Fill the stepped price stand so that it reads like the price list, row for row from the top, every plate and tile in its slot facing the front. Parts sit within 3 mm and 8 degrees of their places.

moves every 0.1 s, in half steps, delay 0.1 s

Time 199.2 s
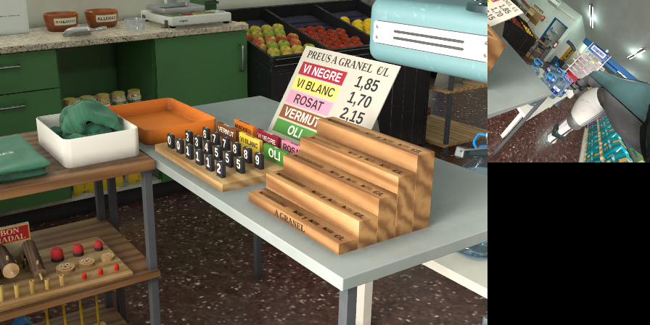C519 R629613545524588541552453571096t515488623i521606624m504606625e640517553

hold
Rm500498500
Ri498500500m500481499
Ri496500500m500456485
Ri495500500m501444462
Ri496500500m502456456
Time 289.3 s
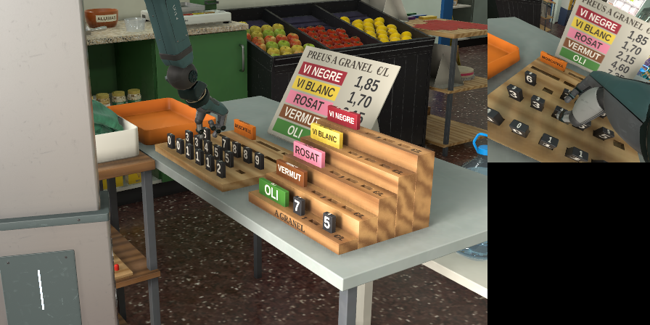C519 R475637702481594529588503548013t515527625i515567626m506543574e440507641

hold
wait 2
R502512501t500505500i500493500
R504522502
R504526502t499505500i500492500
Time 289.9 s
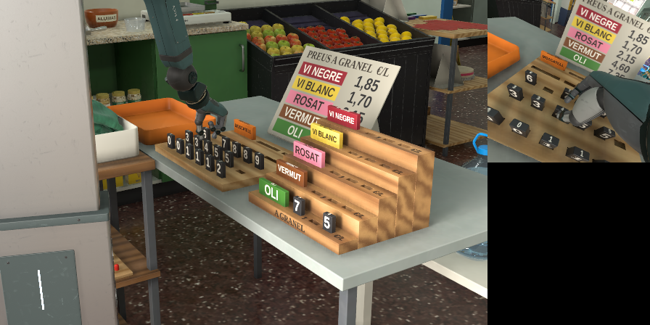C519 R475639702481594529588503548010t515529625i515564626m506543574e440508641

R502522501t500505500i501492500
R500512500t500505500i501493500
Rt500505500i501492499
Rt500503499i501494498
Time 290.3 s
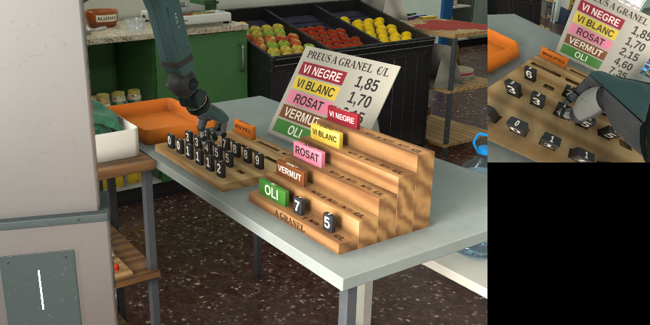C519 R475642702481594529588503548002t515533625i516557627m506544574e441512643

Rt500507497i501491496m500500497
Rt501509497
Rt501511497i502491497m500500497
R501500498t501510498m500500497
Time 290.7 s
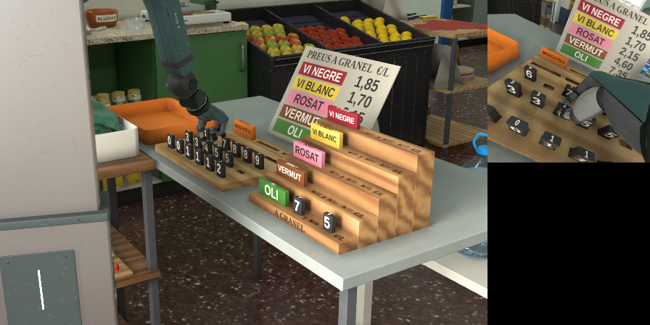C519 R475642702481594529588503548002t515533624i516556626m506544572e441512643

R505496493498500499500m500500497
R509492489
R512492487498500499500i501490497m500500497
R511496485498500499500
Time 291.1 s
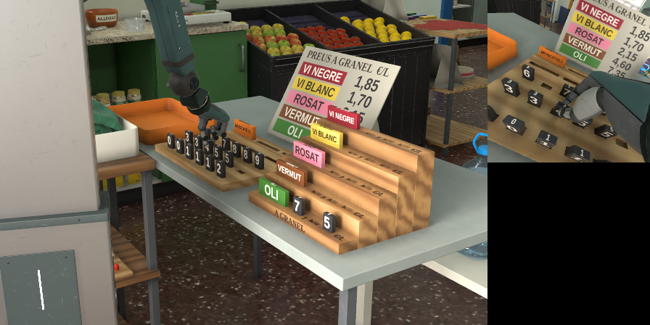C519 R476641700482594528588503548001t515534625i517556626m506544569e442511642

R511498485496500498500
R511502485m500500497
R507506488
R504510491498500499500
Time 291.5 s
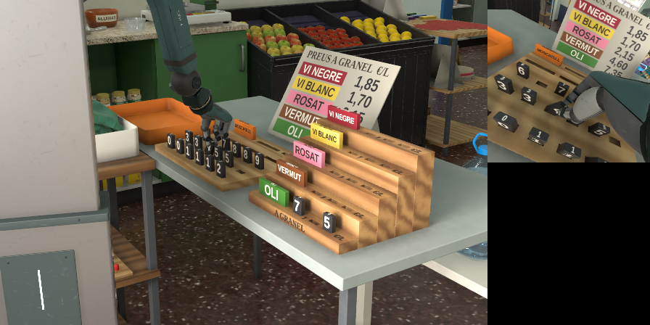C519 R478641697482595526588503547001t515534625i517556626m506544565e443510641

R501502498
R499490502500500500500
R499474502
R501458498
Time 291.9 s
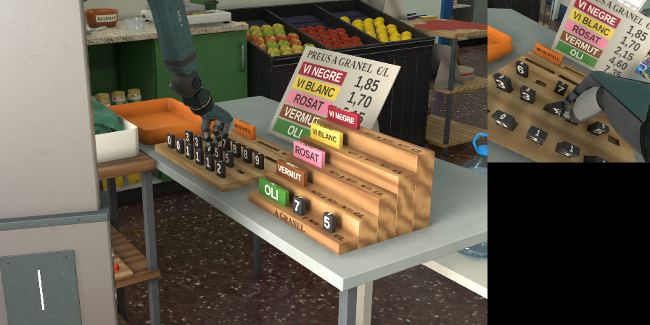C519 R478641697482595526588503548001t515534625i516556626m506544564e443510640

R506438490498500499500
R515422478497500497500
R529418456493500495500
R539428436491500494500
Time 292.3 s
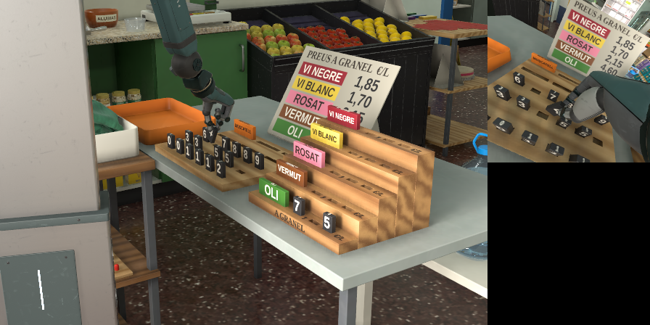C519 R480628694484595525588502547001t515534625i516556626m506544564e441500635

R548446418489500491500
R556466411487500490500
R561482404487500488500
R562492402487502488500
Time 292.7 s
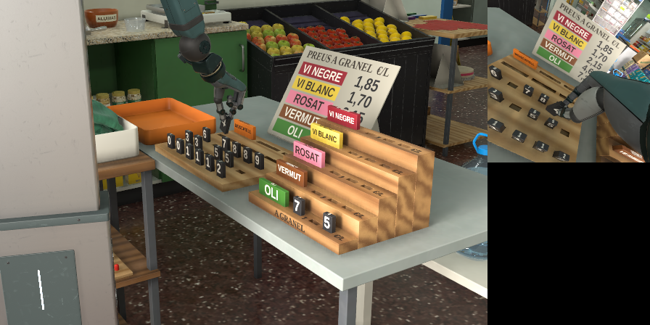C519 R489618679489598519588501547001t515534625i516556626m506544564e441489624

R562496402486500488500t502510497m500501499
R562494402486500488500
R562494400486500488500
R561494398486500488500
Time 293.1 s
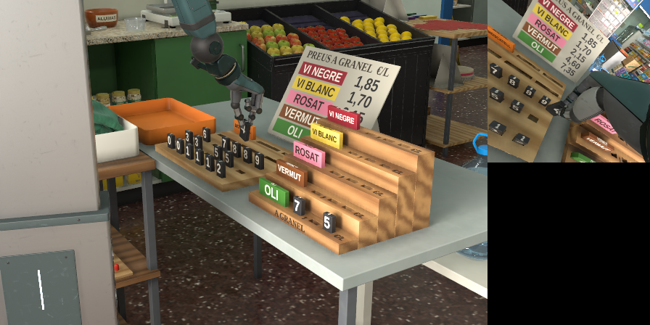C519 R503616657499600508588497547002t515534625i516556626m506545564e446487615

R560496399484500487500
R562496400484500487500
R562494400484500487500
R562494400483500489500
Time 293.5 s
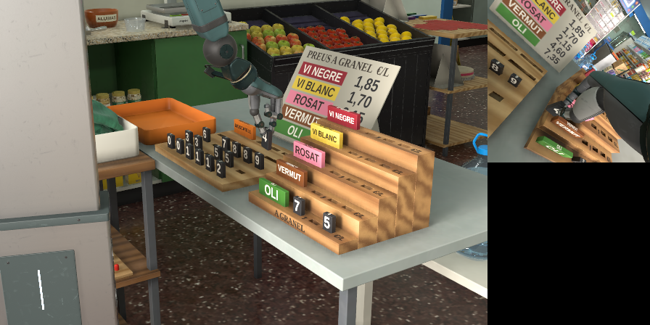C519 R516615636508600497588494547002t516534625i516556626m506545563e451486605

R562496400483500489500
R562500400483500489500
R562510400483500489500
R560522406483500489500
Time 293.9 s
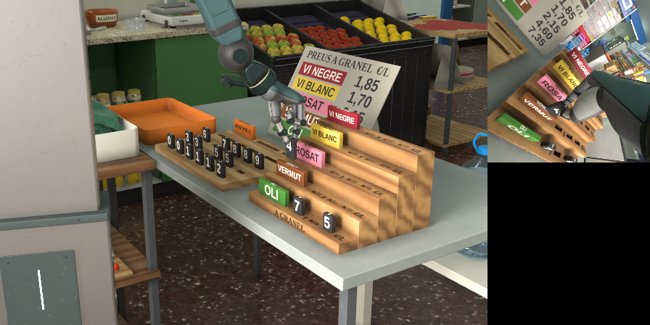C519 R529615616516598486587493548002t516534625i516556626m506545563e455487597

R553538424487500490500
R543552448490500494500
R528550473
R515540489
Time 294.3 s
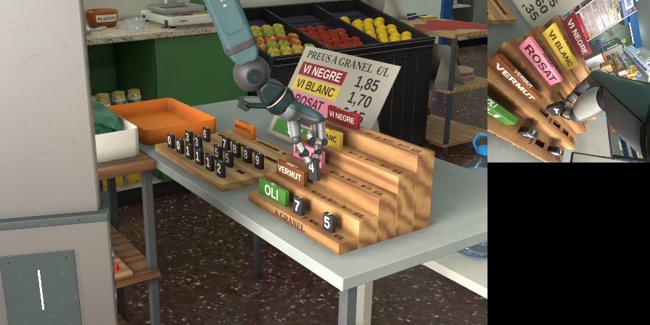C519 R539623603521595477587493549002t516534625i516556626m506545563e463495591

R506522496
hold
hold
hold
hold
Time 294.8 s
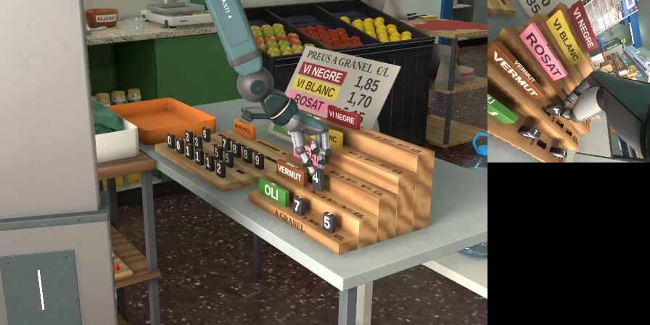C519 R540627602521595477587493549002t516534625i516556626m506545563e467500590

R499502502
R498504504500500504500
R500508506
R500510504
R499510502
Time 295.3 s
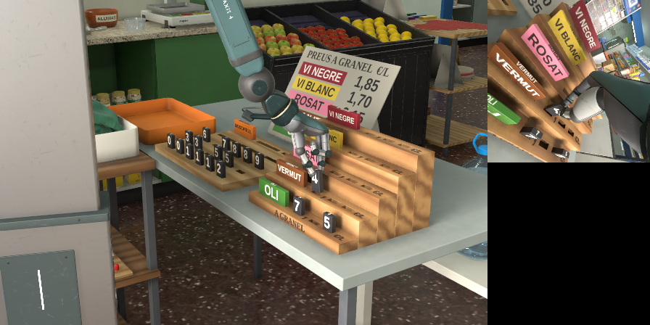C519 R540629603519595477587494549002t516534625i516556626m506545563e467500591

R500510500
R501508498
R502508494497500501500
R502506494
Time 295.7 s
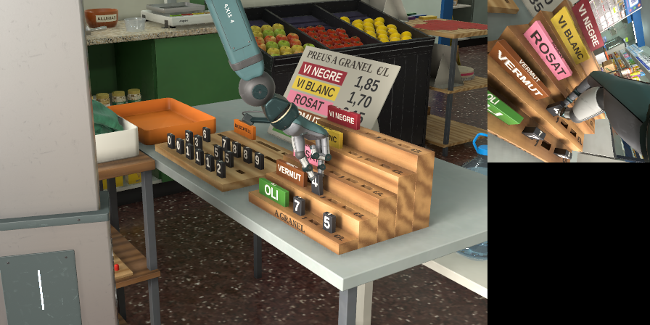C519 R540631602519595477587494549002t516534625i516556626m506545563e468502591

R502508496
R501510498
R503510499
hold
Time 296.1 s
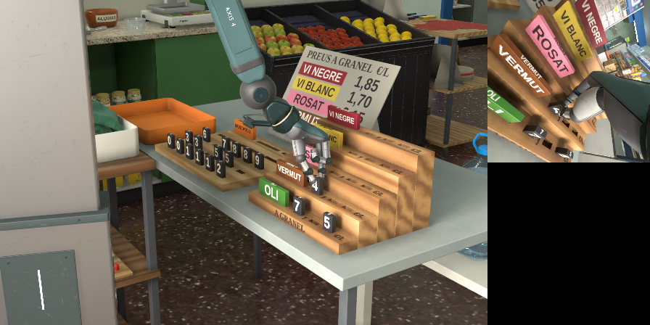C519 R540633602519595476587495549002t516534625i516556626m506545563e469503591

hold
R498500499
hold
hold
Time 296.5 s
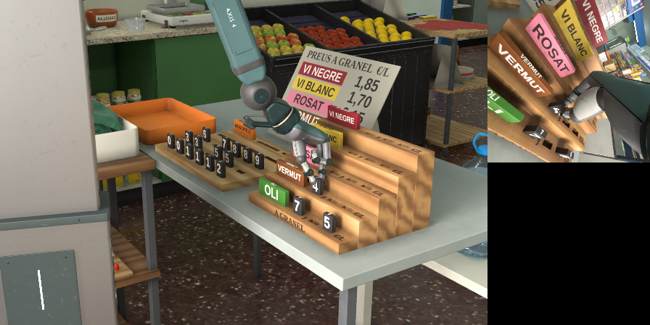C519 R541633602519595476587495549002t516534625i516556626m506545563e469504591

Rt503509497i501491497
Rt501504499i500496499
R498500499t500499500i500501500
Rt500498500i500502500
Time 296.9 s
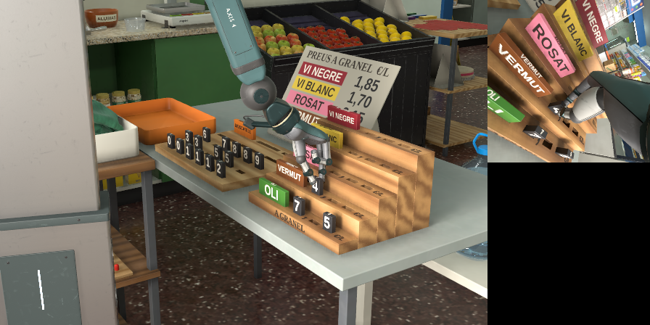C519 R541633602519595476587495549002t516534625i516556626m506545563e469504591

R497498497t500496500i500504500
R496486498t500491500i499512499m500500502
R492470503i499511499m500497504
R481456516502500501500t500497499i499507499m500499507
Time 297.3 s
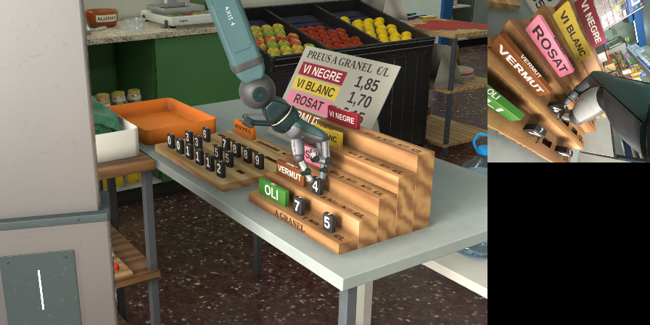C519 R540631601519595476587495549012t515528625i516563626m506545564e468503590

R467450532505500504500i500501500m500500504
R453456557510500506500t500502500m500500503
R442472578513500510500m500500502
R440490590514500512500m500500502
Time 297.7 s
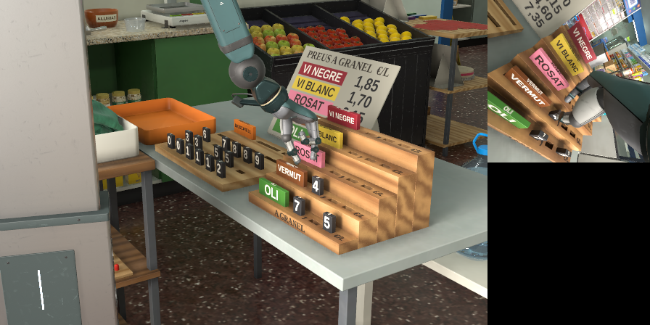C519 R532622610516597481587495549014t515526624i516567626m506543570e462494593

R440502594516500513500t500501500m500500502
R441508597516502513500m500500502
R438510600516502513500m500500502
R438510600514500512500m500500502
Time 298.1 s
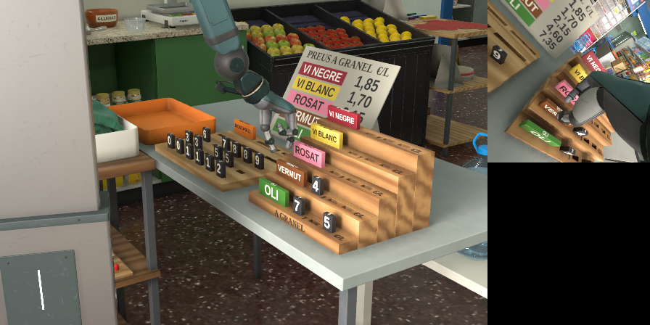C519 R520622629507599492588497548013t516527625i516567626m506543572e457491601

R438512600515500511500
R438512600515500511500
R438512600514500512500m500501501
R440510599514500512500
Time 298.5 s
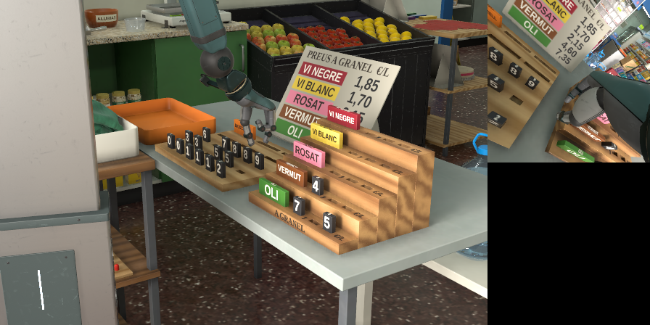C519 R507625649499600502588499548013t516527625i516567626m506543573e453492612

R438510600515502511500
R438510600515500511500
R438512598515500511500
R438512598515500511500
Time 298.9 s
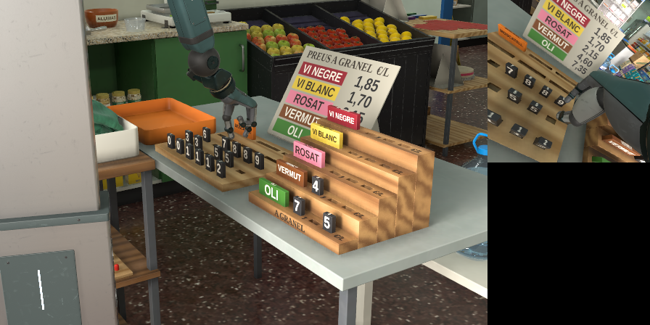C519 R495627670491599512588502547013t516527625i516567626m506544574e449494622

R437512597515500511500
R437512597515500511500
R437512597516500509500
R437514597516500509500
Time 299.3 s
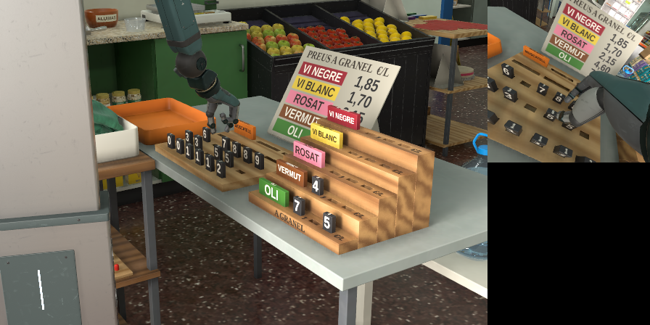C519 R482629690484596523588503547013t516527625i516567626m506544574e443498632

R438516594516500509500
R446520586514500508500
R453524572512500507500
R467526549509500506500
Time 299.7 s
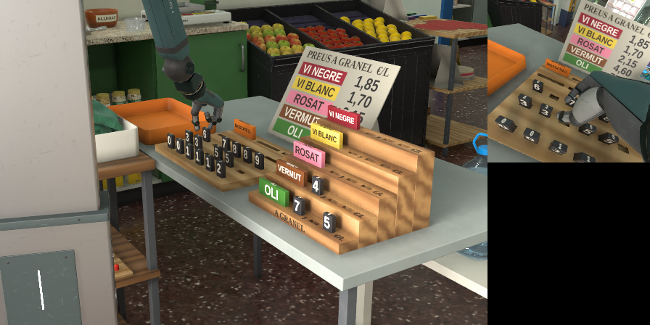C519 R471633708479592532588504548013t516527625i516567626m506544574e437505641

R480524528506500502500
R490514513
R496506505502500501500
hold
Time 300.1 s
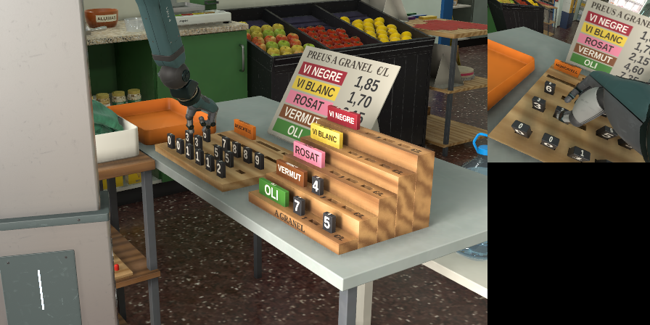C519 R467637714477591535588504548013t516527625i516567626m506544574e435510646

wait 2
R502512501t500505500i500494500
R504524502
R504528502t500505500i500494500
R502522501t499505500i500493500
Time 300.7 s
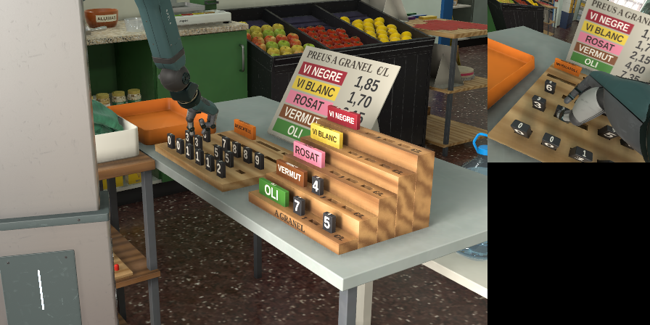C519 R467640714477591535588504548008t516530625i516563626m506544574e436513647

R500512500t499505500i500494500
Rt500505500i501493500
Rt500502499i500496499
Rt501506498i501493497m500500498
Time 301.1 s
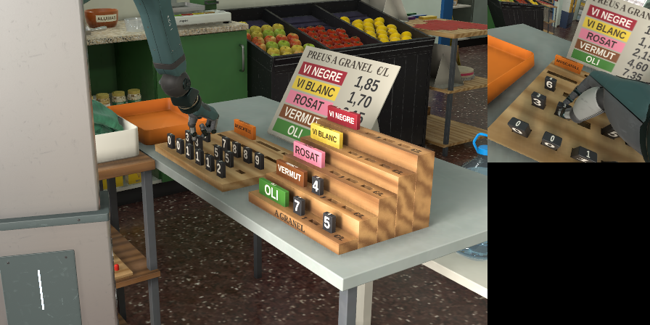C519 R467642714477591535588504548002t515534625i516558626m506544574e437515648

Rt501508497i501492496m500500497
Rt501510497i501491497
R501498498m500500497
R507494492498500499500m500500497
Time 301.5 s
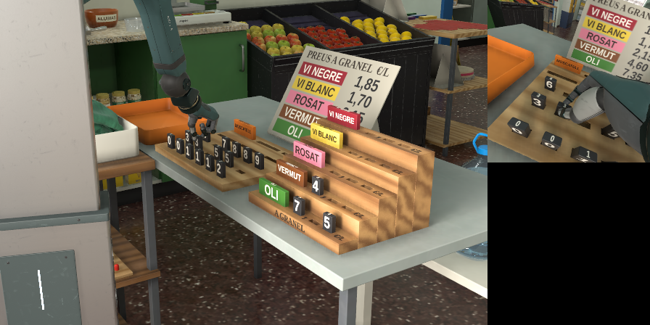C519 R467643714477591535588504548001t515534624i516557626m506544572e437515648

R512492486t501508498m500500497
R514494482496500498500
R513498479m500500497
R509504482496500498500
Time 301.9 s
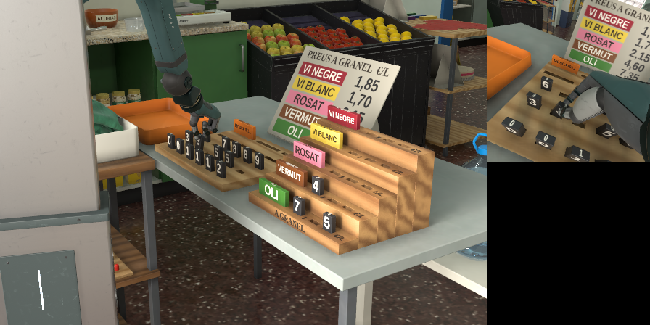C519 R469641712478591534588504548001t515534624i516557626m507544569e437514646

R508510486
R506514490m500500497
R506514491
R502504494
